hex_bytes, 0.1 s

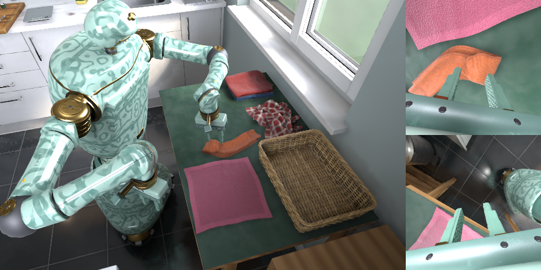R -160 707 398, 1 100 -1, -89 1 46, 36. L 34 778 718, 14 99 -5, -94 15 32, 44. Base. Camera 840, -1 72 69, 100 2 0

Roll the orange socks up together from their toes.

800800800800800800AC480987C7B391080C82198E800800800
